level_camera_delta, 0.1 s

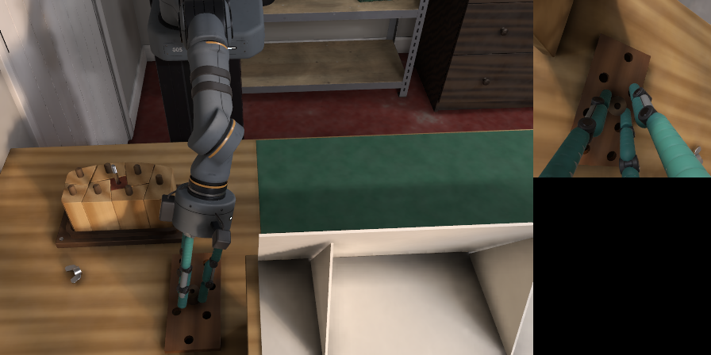R -142 829 501, -19 88 -44, -36 -48 -80, 31. Base. Camera 1718, 0 73 69, 100 1 0

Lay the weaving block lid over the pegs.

R500493500500500500469 B500500500
